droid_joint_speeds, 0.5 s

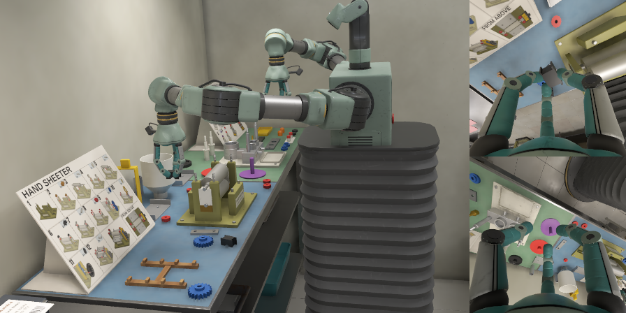R joints 117 73 -91 124 -118 133 99, 345 -358 270, -1 0 -100, 7 100 0, 40, tips 0 -36 147, 21 12 147, -21 13 146. L joints 103 40 -100 86 -115 108 -77, 559 250 191, 1 0 -100, 4 -100 0, 20, tips 0 25 148, 12 -9 147, -11 -9 147. Torso joints 388. Base. Camera -42 1666 669, 26 -92 -28, -96 -26 -7

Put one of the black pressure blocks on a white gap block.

[0.00, 0.00, 0.00, 0.00, 0.00, 0.00, 0.00, 0.72, 0.000, 0.000, 0.000, 0.000, 0.000, 0.000, 0.000, 0.000, 0.000, 0.02, -0.40, 0.17, 0.24, 0.04, 0.06, 0.59, 0.97, 0.000, 0.000, 0.000, 0.000, 0.000, 0.000, 0.000, 0.000, 0.000, 0.000, 0.000, 0.000, 0.000]
